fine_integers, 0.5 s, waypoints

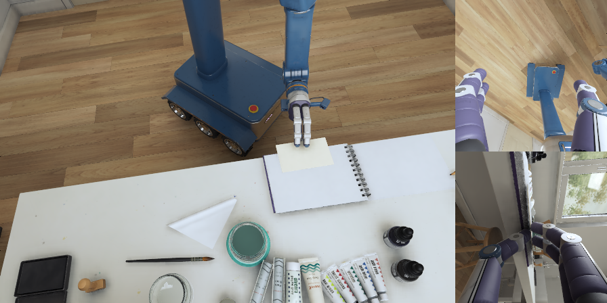R 600 -407 15, 58 -81 -2, 0 -2 100, 0, tips 0 -8 145, 12 7 147, -12 7 147. L 547 225 418, 0 0 -100, 0 -100 0, 126, tips 0 75 145, 12 -74 147, -12 -74 147. Camera 719 -776 661, -35 33 -88, 79 61 -8
60001,-40702,1504,15331,4826,4887,0,0,-779,14528,1151,698,14690,-1152,740,14656,54693,22493,41836,31416,-1,-46,12610,0,7515,14544,1152,-7409,14653,-1151,-7409,14653

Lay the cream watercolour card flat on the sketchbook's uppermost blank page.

60003,-40705,1507,15343,4823,4885,5556,0,-3687,14541,1151,3587,14678,-1151,3633,14647,54699,22493,41837,31416,-1,-23,12610,0,7515,14544,1152,-7409,14653,-1151,-7409,14653
